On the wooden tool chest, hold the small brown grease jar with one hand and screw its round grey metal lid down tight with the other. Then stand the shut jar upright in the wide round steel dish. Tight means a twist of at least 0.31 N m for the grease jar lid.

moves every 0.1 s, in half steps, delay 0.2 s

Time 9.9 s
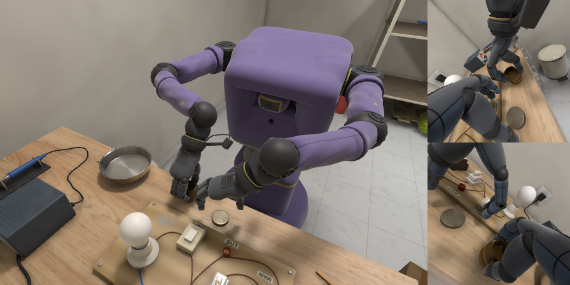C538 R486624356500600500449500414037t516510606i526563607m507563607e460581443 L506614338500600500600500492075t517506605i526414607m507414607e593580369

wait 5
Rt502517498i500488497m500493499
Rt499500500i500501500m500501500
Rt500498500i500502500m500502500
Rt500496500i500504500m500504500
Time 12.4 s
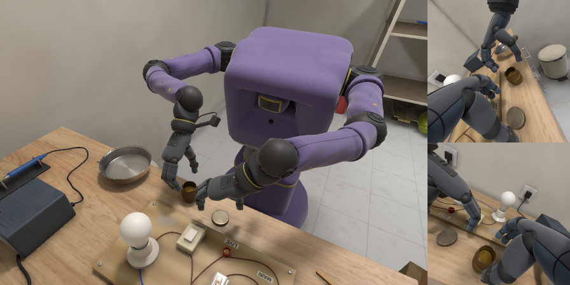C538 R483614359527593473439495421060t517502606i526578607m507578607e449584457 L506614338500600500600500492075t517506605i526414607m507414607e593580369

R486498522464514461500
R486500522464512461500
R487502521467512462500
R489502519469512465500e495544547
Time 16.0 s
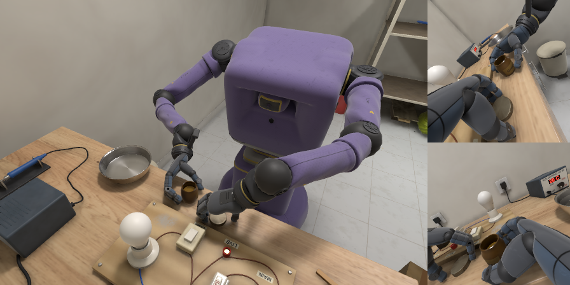C538 R486627358558538428422500438049t517507606i526572607m507572607e451619473 L506627338500600500600500492048t517492606i526428607m507428607e593587370

R503494501t501504499i500496499m500498499 L501494504t500502500
R509486496t502520496i500487496m500494498 L504478502500492500500t501488498i500509498m500505499
R519476492t503535490i500479491m500489496 L507456503500484500500t502473493i500520493m500511497e512472492
R532470486t503539488i500475490m500487496 L509432503499476498500t504462487i500526490m500515496
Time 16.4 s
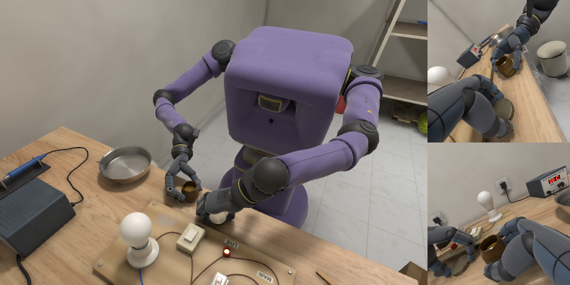C538 R487626357558538428422500438040t517511606i526567607m507567607e451618472 L505625338500600500600500495039t517488606i526434607m507434607e592586370

R545470477t503540486i500472489m500484495 L511416502499468498500t504464488
R563480468500502500500m500484496e534506443 L511416502500460500500i500526490m500516496
R576492459500504500500e549512436 L516426502500452500500t503469490i500524491m500514496
R581498456e559516434 L520452501500444500500t503474493i500520494m500512498
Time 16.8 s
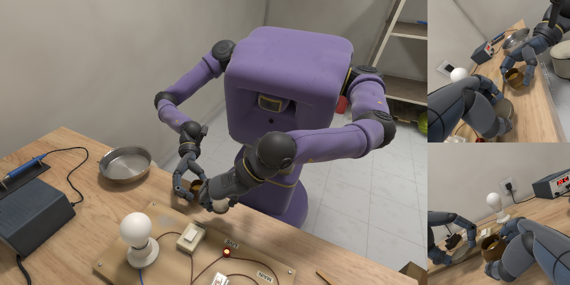C538 R496621352557538427422500438038t517512605i526566606m507566606e455618464 L507610338501600500598500518035t517486606i526435606m507435606e598575368

R584498456500502500500e565514435 L523472502500436500500t502480496i500516496m500509499
R584498456500504500500e566508437 L526490502502432499500t502485497i500512497m500507499
R579498457e568504443 L526496502500432500500t501489499i500509498m500505499
R568506464e562506456 L526500502500432500500t501492499i500507498m500504499
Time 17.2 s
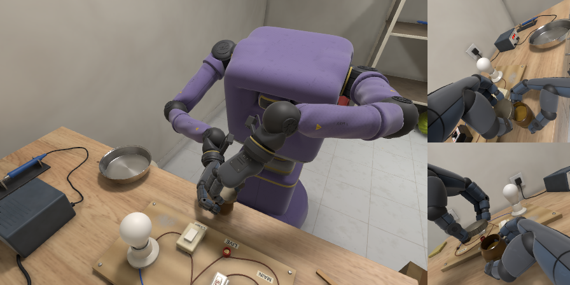C538 R515621341556537426420500440038t517512606i526566606m507566606e469621450 L512603338501600500577499564036t517487606i526435607m507435607e603566367

R554514473500502500500e553508467 L526498502500430500500
R537520483e539508479 L524500503499430498500t501487498i500509498m500505499
R526520488e528508488 L524500503499430498500t502480496i500513496m500507498
R514514493e518506495 L524498503500432500500t502476495i500516495m500509498
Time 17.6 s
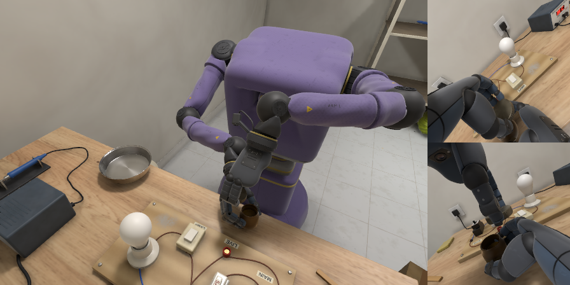C538 R525624335555538425419500441038t517512606i526566606m507566606e480623443 L517604338501600500541500591037t517488606i526435607m507435607e602561368

R511506498e512502497 L526498502500432500500t502475495i500517495
R504502499e506500498 L526500502499430498500
R501500502e503500498 L524500501499432498500t502477495i500516495
Re502500499 L524500501500432500500t502478496i500515496
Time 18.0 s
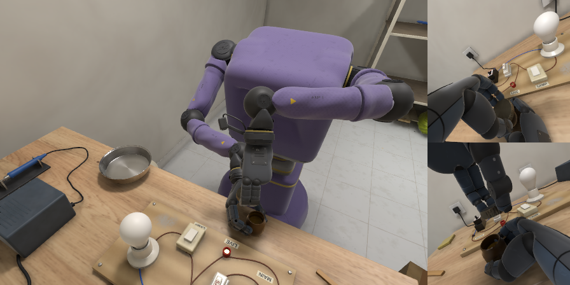C538 R528626334555537425419500441038t517512606i526566606m507566606e482623442 L522604338500600500491500600036t516487606i526436607m507436607e596559371

L526500502502432499500t502480496i500514496m500508498
L526502502499436498500t502481496i500513496m500507498
L524506503499442498500t502482497i500512496
L524510503500450500500t502483497e474514512
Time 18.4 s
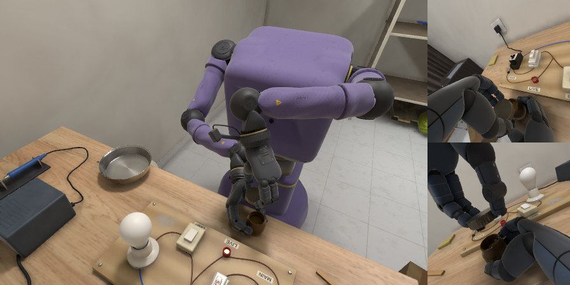C538 R528626334555537425419500441038t517512606i526566606m507566606e482623442 L527605338501600500444500583036t517487606i526436607m507436607e588561375

L521512503500458500500e477504513
L517508501499470498500t502481497e483504511
L511506502499482498500t502480496i500513496e486508507
L507502503500490500500t502479496
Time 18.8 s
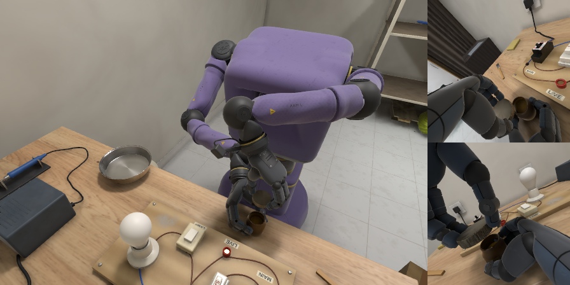C538 R528626334555537425419500441038t517512606i526566606m507566606e482624442 L531607338501600500421501561036t517488606i526436606m507436606e584562377

hold
L504498502i500514496m500508498
hold
hold
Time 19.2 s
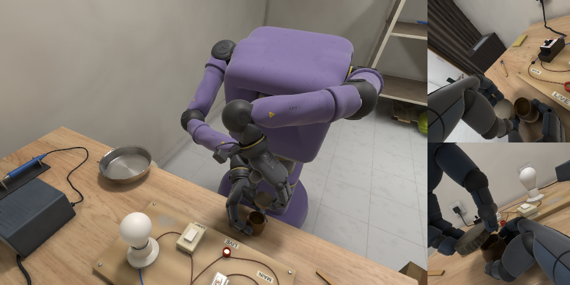C538 R528626334555537425419500441038t517512606i526566606m507566606e482623442 L532608338501600500418501557036t517488606i526436606m507436606e584563377

L497502495
L493508490
L490514485e478534510
L489516483e473534513
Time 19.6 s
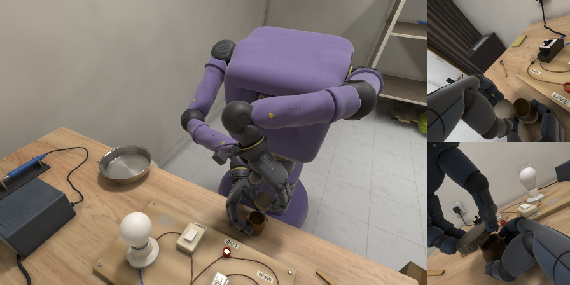C538 R528626334555537425419500441038t517512606i526566606m507566606e482623442 L531609337501600500418501557036t517488606i526436606m507436606e582564378

L491518482
L493516486
L496516491
L499512498
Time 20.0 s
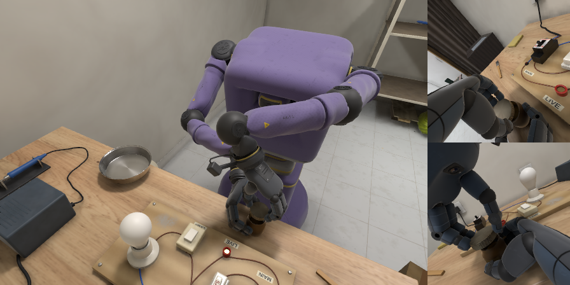C538 R528626334555537425419500441038t517512606i526566606m507566606e482623442 L529613333501600500418501557036t517488606i526436606m507436606e577569380

L501508502
L501504502
L501502502
L501502502
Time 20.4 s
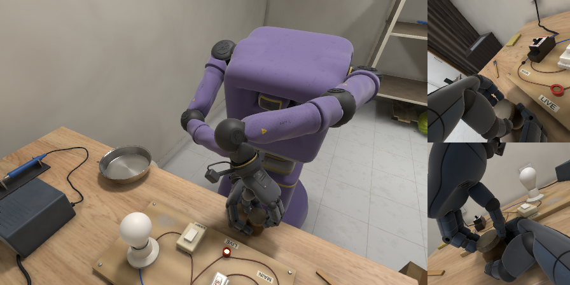C538 R528626334555537425419500441038t517512606i526566606m507566606e482623442 L528615332501600500418501557036t517488606i526436606m507436606e576571381

L503502501
L503502501
hold
hold
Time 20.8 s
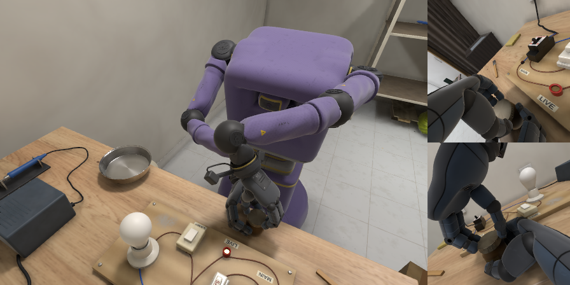C538 R527626334555538425419500441038t517513606i526566606m507566606e482623442 L528616332501600500418501557036t516488606i526436606m507436606e575572381

L503502501501524502500
L501500502501546502500e554496459
L503500501501564502500
L501500502501578502500
L501500502501590502500
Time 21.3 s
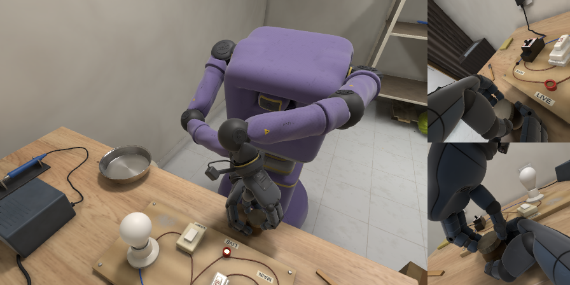C538 R527626334555538425419500441038t517513606i526566606m507566606e482624442 L528616332501600500433501574036t517488606i526436606m507436606e585570374

L500500500501600502500e588490463
L498498501501608502500
L499498503501610502500
L501500504501608502500e578516479
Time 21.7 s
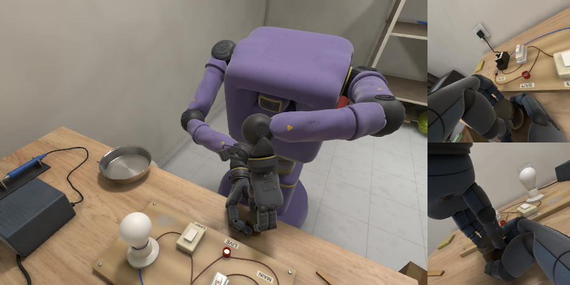C538 R527626334555538425419500441038t517513606i526566606m507566606e482624442 L527617331501600500495500600036t517488606i526436606m507436606e604567366

L501498504501596502500
L501498504501586502500
L501498504501578502500
L502498503501574502500
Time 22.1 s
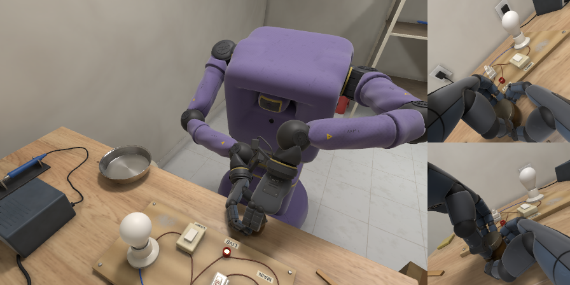C538 R527626334555538425419500441038t517513606i526566606m507566606e482623442 L527617332501600500570500571036t517488606i526436606m507436606e618571363

L502498503501572502500
Rt502539486 L502498503500572500500e483526499
L501498504500572500500
L501498504500572500500e451542506
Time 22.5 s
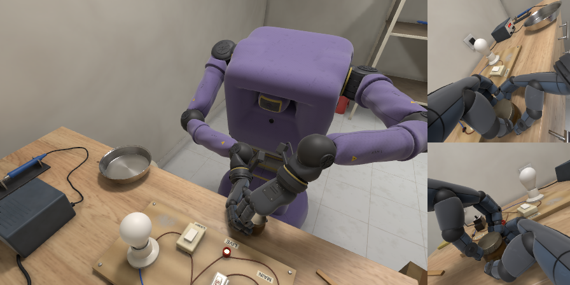C538 R528626334555538425419500441038t517513606i526566606m507566606e482624442 L527617332500600500595500532036t517488606i526436606m507436606e619577362

L502498503500570500500e437542511
L502498503500566500500
L502498503500560500500
L502498503498556501500
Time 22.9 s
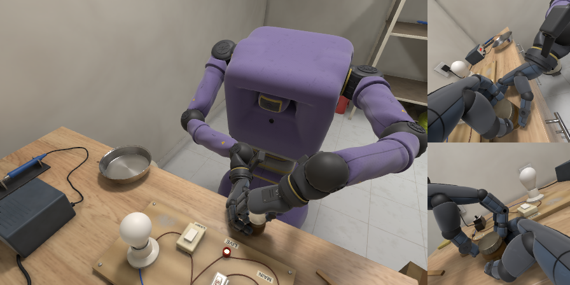C538 R528626334555538425419500441038t517513606i526566606m507566606e482624442 L527617332500600501598500481036t517488606i526436606m507436606e608583364

L503498505498536501500
hold
L502498503499502498500
hold
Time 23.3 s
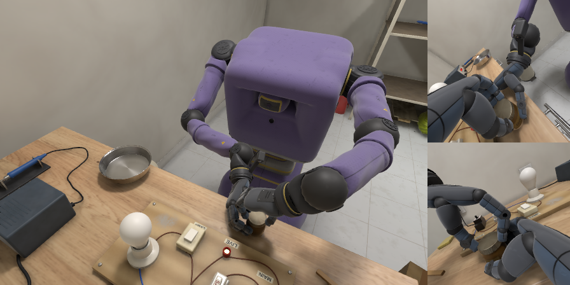C538 R528626334555538425419500441038t517512606i526566606m507566606e482623442 L527617332500600501587500450036t517488606i526436606m507436606e599582367

hold
L502496503t501483497i500511497m500506499
L502494503t500494499i500504499m500502499
L502492503t500501500i500499500m500499500
L502488503498496501500t500503500i500497500m500497500
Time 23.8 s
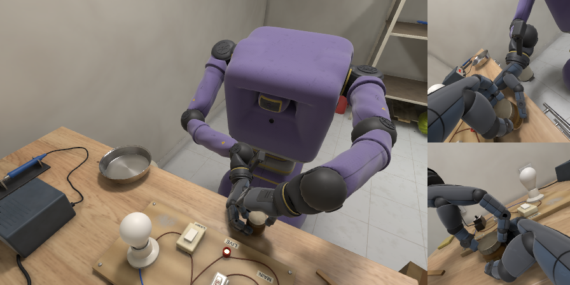C538 R528626334555538425419500441038t517512606i526566606m507566606e482623442 L527617332501600500587500450036t517488606i526436606m507436606e598582367

L502486503498476501500t500505500i500496500m500496500
L502488503500454500500t500508500i500490500m500491500
L502494503502438499500t500504500i500492500
L501496504499428498500i500495500m500495500
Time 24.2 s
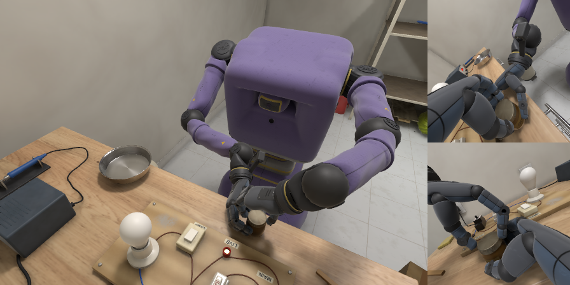C538 R528626334555538425419500441038t517512606i526566606m507566606e482623442 L527615332500600500594500466046t517493606i526431607m507431607e605583365

L502498503499424498500e554488491
L501496502500424500500
L499496503501424502500
L499498503500424500500
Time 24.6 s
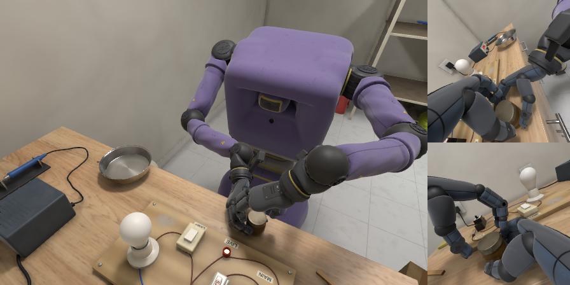C538 R528626334555538425419500441038t517512606i526566606m507566606e482623443 L528615332501600499598499520053t517495606i526426607m507426607e618580362

L501496502500422500500
L499498503500422500500
L499498503500418500500
L500498500500408500500
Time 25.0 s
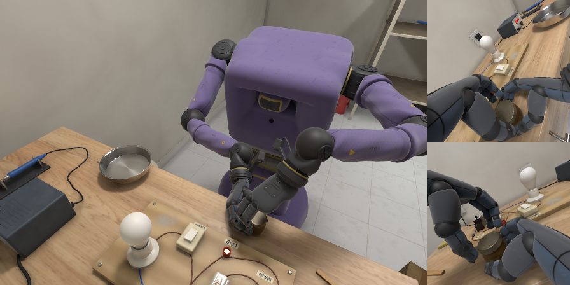C538 R528626334555538425419500441038t517512606i526566606m507566606e483623443 L528615332501600500576500565053t517495606i526426607m507426607e618577363

L498496501500400500500
L499498503501394497500
L501500502499392498500e403496528
L501502502499394498500
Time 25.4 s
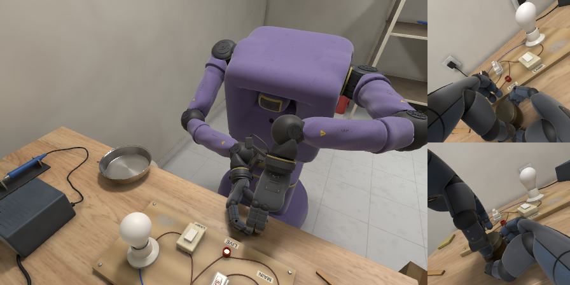C538 R528626334555538425419500441038t517512606i526566606m507566606e483623443 L528615332501600500507500600053t517495606i526426607m507426607e605575365

L501502502500400500500
L501508504500418500500
L502512503499442498500
L502508503499470498500
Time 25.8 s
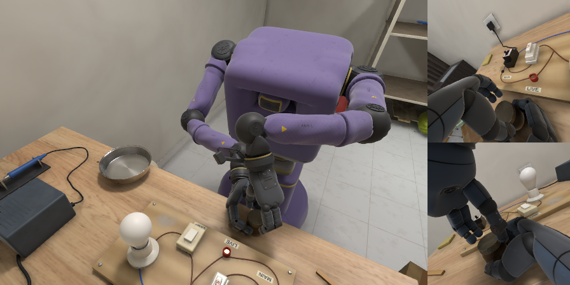C538 R528626334555537425419500441038t517512606i526566606m507566606e482624442 L528615331500600500444500583053t517495606i526426607m507426607e586576373

hold
hold
hold
hold
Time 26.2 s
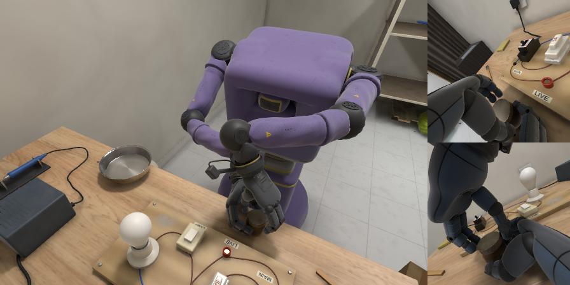C538 R528626334555537425419500441038t517512606i526566606m507566606e482624442 L528617332501600500429501571053t517495606i526426607m507426607e582577376

hold
L500498500
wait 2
L502496503t500498500i500501500m500501500
L506494506t500487500i500512500m500512500
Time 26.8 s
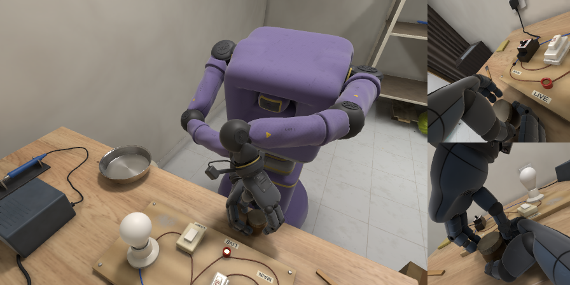C538 R528626334555537425419500441038t517512606i526566606m507566606e482624442 L527617331501600500429501571053t517495606i526426607m507426607e581577376

L508494509
Lt500488500i500512500m500512500
L505496504500504500500t500495499i500502499m500499499
L502496503502526499500t501479496i500511496m500504498e521494488
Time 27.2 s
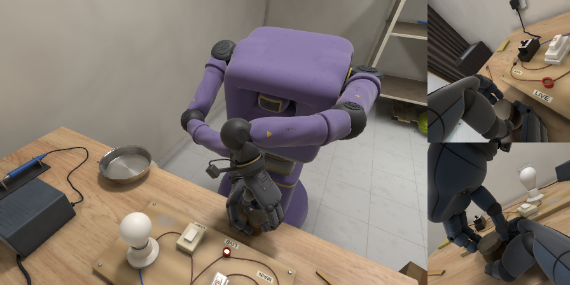C538 R528626334555537425419500441038t517512606i526566606m507566606e482624442 L528617332500600499429501571038t518488606i526434607m507434607e583577375

L502498503501554502500t502465489i500520491m500509496
L503496501501580502500t502463488i500524491m500512497
L503496501501600502500t502461486i500527490m500516496e590496459
L503496501501610502500i500527490
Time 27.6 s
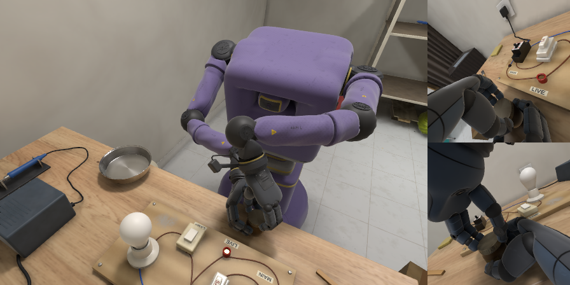C538 R528626334555537425419500441038t517512606i526566606m507566606e483623442 L528617332500600500451500587036t518486605i526434606m507434606e593576370

L504498502501610502500
Rt501539486 L502498503500608500500t502461485e579510481
L502496503500606500500e567504489
L502496503499586503500
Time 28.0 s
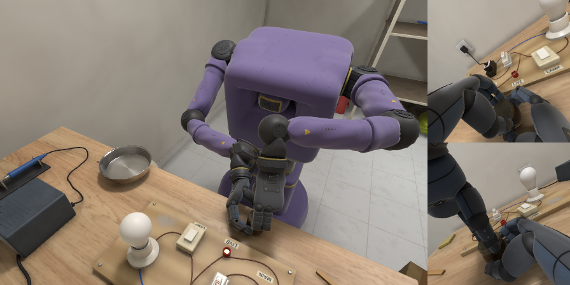C538 R528626334555538425419500441038t517512606i526566606m507566606e482624442 L528617332501600500528499596035t518486606i526435606m507435606e612576363

L501496502499566503500
L501496502501556502500e515508497
L501496502501552502500t499463486
L499496503501540502500
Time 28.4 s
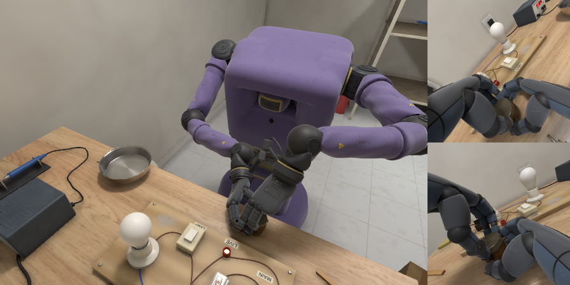C538 R528626334554538425419500441038t517512606i526565606m507565606e483624442 L528617332501600500576500565035t521485606i526434606m507435606e620577362

L499496503500526500500t495464486
L501496504500520500500
L502496503500520500500
L501498502500520500500t493465487i500526490m500515496
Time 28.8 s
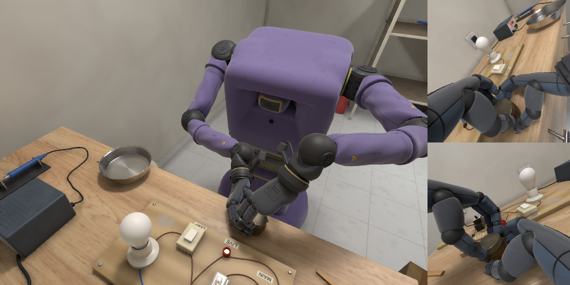C538 R528626334554538425419500442038t517512606i526565606m507565606e483624442 L528617332500600500590500544034t524485605i526435606m507435606e621579362

L501498502502520499500
L502498503502520499500
L502498503500520500500t491466488i500525490m500514496
R499496503500500500500i500474491m500486497 L501498502500494500500
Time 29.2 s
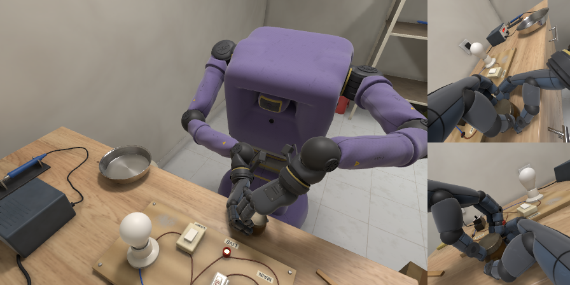C538 R528626334554538425419500442038t518512606i526565606m507565606e483624442 L528617332500600500595500533034t524484605i526435606m507435606e620580362

Lt489466487
hold
hold
hold
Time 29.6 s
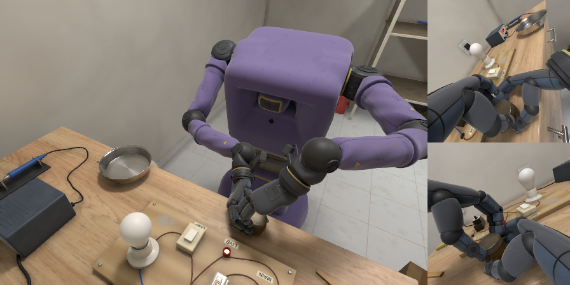C538 R528626334553538424418501443038t517512606i526565606m507565606e483624442 L528617332500600500594500535034t523484605i526435606m507435606e620580362

L501498502500510500500
L501496502500514500500t489466487m501514496
L501496502500512500500
hold
